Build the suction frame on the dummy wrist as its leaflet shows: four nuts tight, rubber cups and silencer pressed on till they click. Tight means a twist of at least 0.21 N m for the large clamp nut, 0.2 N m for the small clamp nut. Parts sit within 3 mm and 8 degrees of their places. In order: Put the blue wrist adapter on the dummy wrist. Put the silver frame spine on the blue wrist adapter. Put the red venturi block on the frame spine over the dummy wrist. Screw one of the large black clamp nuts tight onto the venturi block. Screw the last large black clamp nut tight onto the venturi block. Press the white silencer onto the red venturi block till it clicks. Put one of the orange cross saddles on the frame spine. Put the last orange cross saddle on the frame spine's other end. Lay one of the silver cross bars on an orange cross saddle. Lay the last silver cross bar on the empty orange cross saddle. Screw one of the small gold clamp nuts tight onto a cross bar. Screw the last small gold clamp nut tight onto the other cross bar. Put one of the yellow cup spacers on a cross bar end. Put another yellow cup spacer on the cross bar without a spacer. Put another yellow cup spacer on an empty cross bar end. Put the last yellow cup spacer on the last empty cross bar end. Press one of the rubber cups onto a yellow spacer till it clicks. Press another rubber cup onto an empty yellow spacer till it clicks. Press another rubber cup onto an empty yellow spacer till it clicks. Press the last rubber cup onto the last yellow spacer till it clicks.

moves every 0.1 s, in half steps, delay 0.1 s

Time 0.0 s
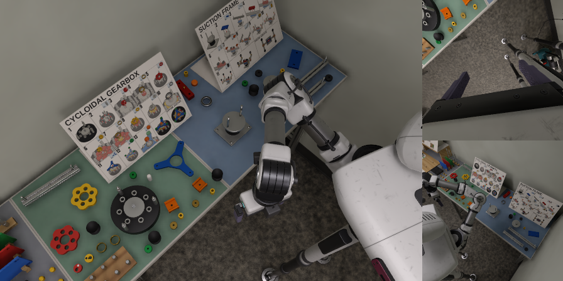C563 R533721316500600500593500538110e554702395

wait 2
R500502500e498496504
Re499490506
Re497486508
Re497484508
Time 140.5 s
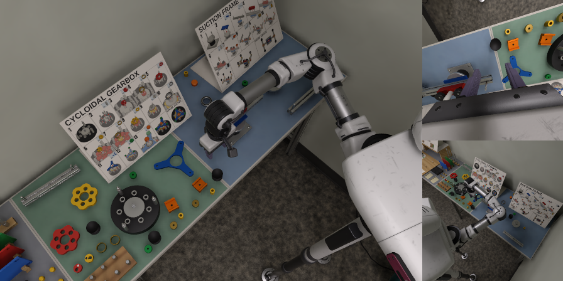C563 R506765377500600500430500428054e580711426

R463524462498462500500
R461524464500462502500
R461524464500460502500
R459526465500460500500
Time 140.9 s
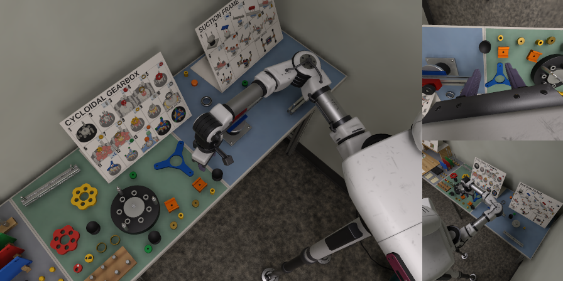C563 R499770369500600500453500412054e570715422

R459526465500460500500
R459526465500462500500
R459526465500462502500
R459526465500460502500
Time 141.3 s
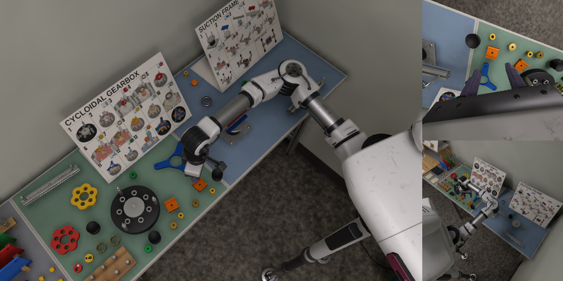C563 R490776362500600500480500402054e560719416

R461526464500460500500
R459526465500462500500
R459526465500462502500
R459526465500460502500
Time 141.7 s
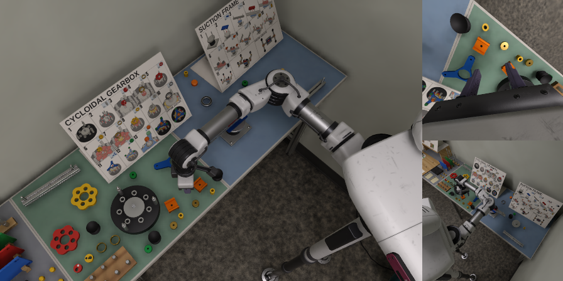C563 R482781355500600500508500400054e552722409

R459526465500460502500
R460526467500462500500
R462532468500464500500
R466540472500468500500
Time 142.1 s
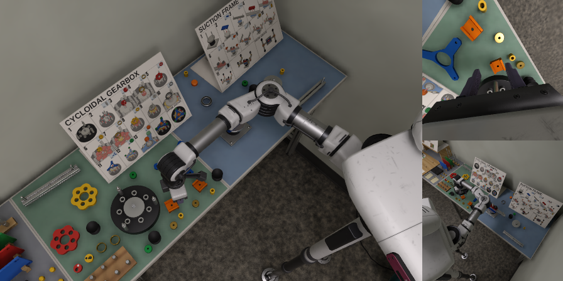C563 R473787348501600500536500407054e544726400

R479548480500478502500
R489548489500490502500
R498532496
hold
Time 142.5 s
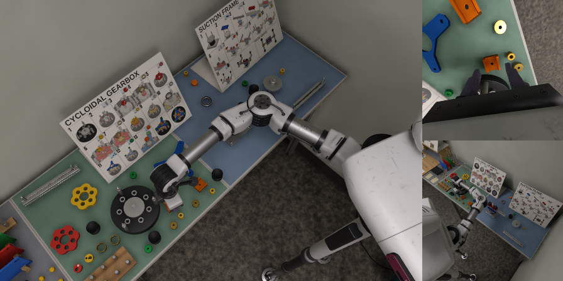C563 R469796344500600500548500412054e542730397

hold
hold
R498516502
R498532502
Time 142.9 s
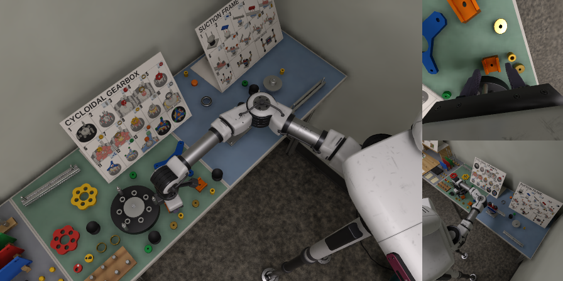C563 R469797344500600500548500412054e542731397

R498538502
R498532502500502500500
R498520502
hold
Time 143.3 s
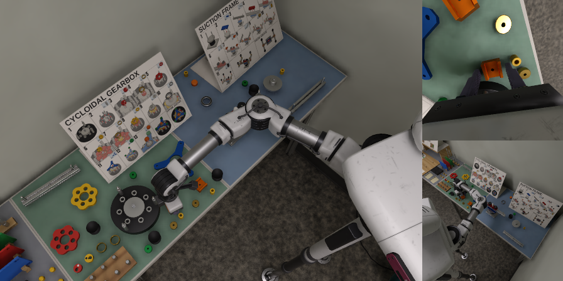C563 R469804345500600500547500412054e541734397

hold
R500500500500500500460
R500500500500500500460
R500500500500500500460
hold
R500500500500500500460
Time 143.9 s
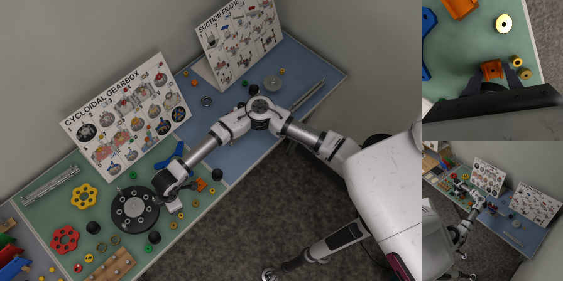C563 R469804345500600500547500412039e542734397

R500500500500500500490
R500500500500500500490
R500500500500500500490
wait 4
R500474500
R504446500500504500500
R516420498500516500500
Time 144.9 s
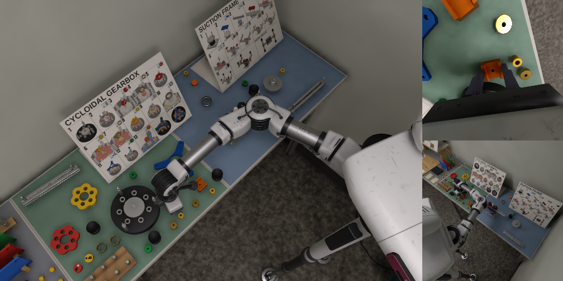C563 R469801345500600500547500412039e542731397

R528410497500526500500
R534404496500534500500
R538408497500536498500e519460520
R538414501500538498500
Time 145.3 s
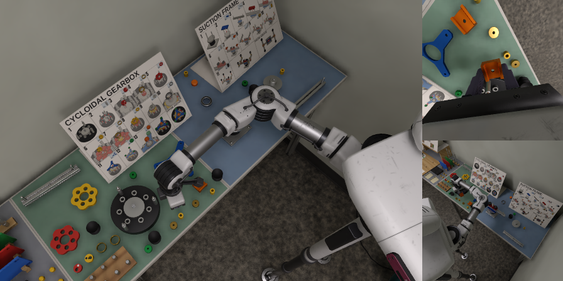C563 R476780344499600500525500403039e545722401

R538422512500538498500
R535436524500538498500
R535446538500538498500
R534458550500538498500
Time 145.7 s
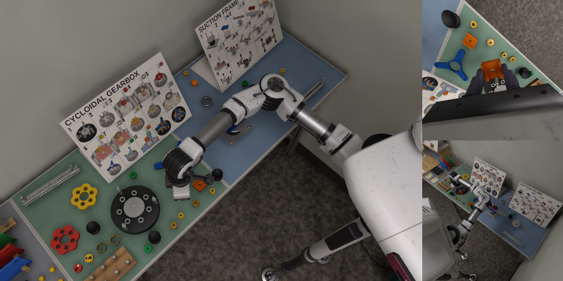C563 R482767347500600500502500400039e551714407

R533466560500536500500
R533476571500536500500
R531484577500538498500
R530490585500538498500
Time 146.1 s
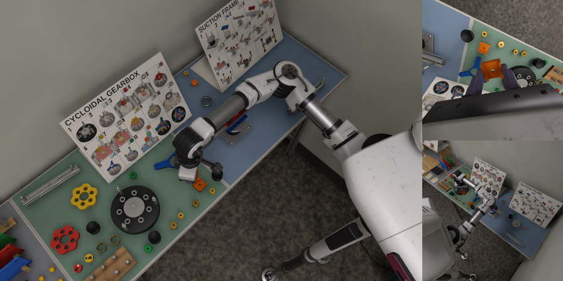C563 R490760362500600500471500404039e562711416

R529494589500538500500
R530498595500538500500
R530500595502536498500
R530500595502536498500
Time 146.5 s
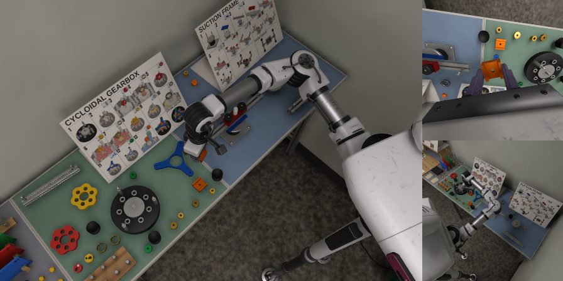C563 R496760379500600499449499414039e575710424

R529502593500536500500
R526510581500532500500
R520522564500526500500
R511534537502514500500e520522512
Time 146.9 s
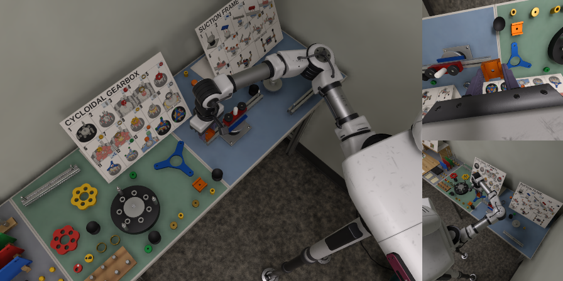C563 R502761397501600499430500428039e586710429

R504538516502506500500
R502526504
R500510500
hold
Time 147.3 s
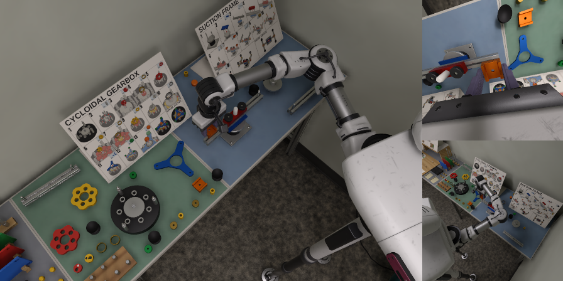C563 R503767400501600500427501432039e587714430

hold
R502500500
R502502498
R502504498
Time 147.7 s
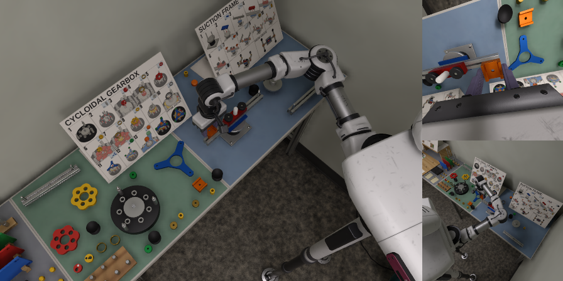C563 R503768400501600500427501432039e587714430

R500508500
R500512500
R500514500
R500514500
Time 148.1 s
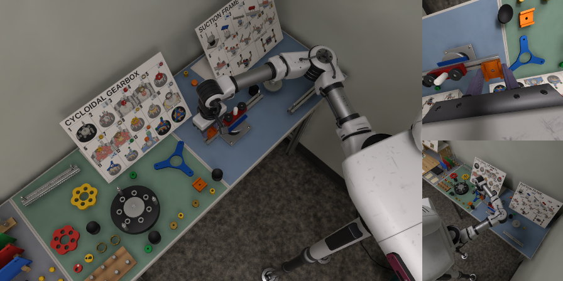C563 R503770400501600500427501432039e587715430

R500512500
R500508500
hold
hold
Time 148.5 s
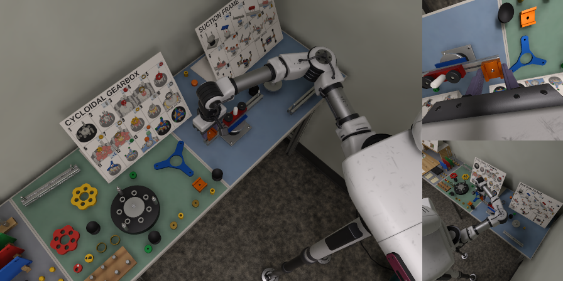C563 R503772400501600500427501432039e587716430

hold
R500516500
R500532500
R500538500
R500530500
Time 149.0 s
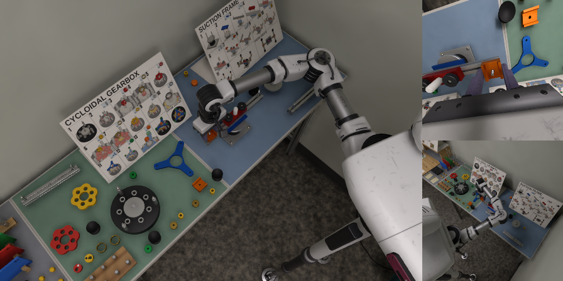C563 R503777400501600500427501432039e587718430

R502524500
R500520500
R500512500
hold
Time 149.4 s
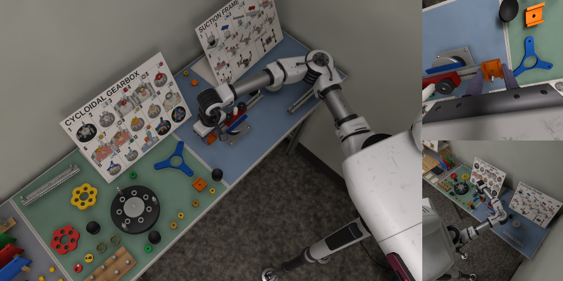C563 R503780400500600500427500432039e587720431

hold
R500502500500500500510
R500498500500500500513
hold
hold
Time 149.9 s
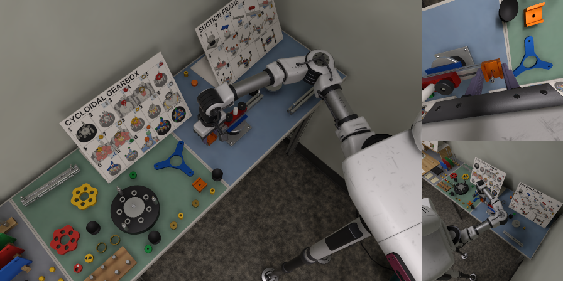C563 R503780400500600500427500432052e587720431

hold
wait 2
R500472500
R500442498
R497414492
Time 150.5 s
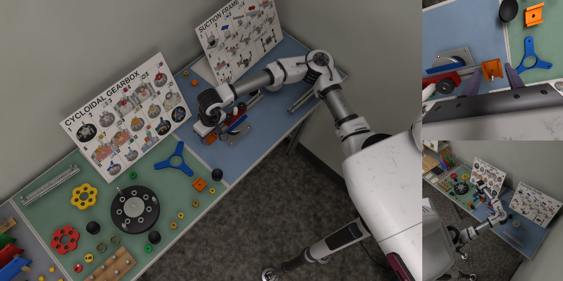C563 R503775400500600500427500432052e587717430

R495410478500500500503
R487432443500498500500
R479468410
R477496392500496498500
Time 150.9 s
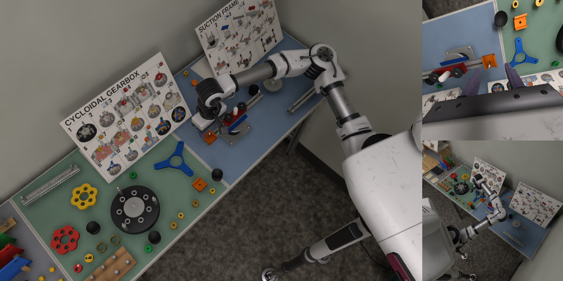C563 R501761392500600500428500431055e582709427

R477512392e434506470
R481532406498498500500
R482552422498498502500
R487564443
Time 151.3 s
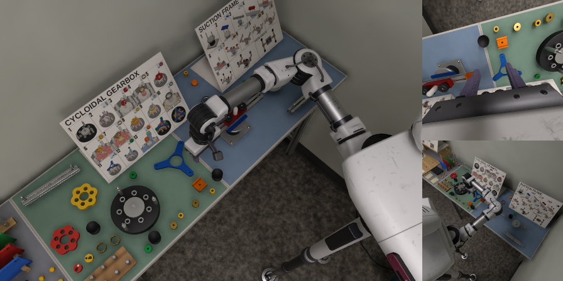C563 R496765371500600500429500430055e569712421

R491568463500498500500
R495570478
R498572486
R499574492
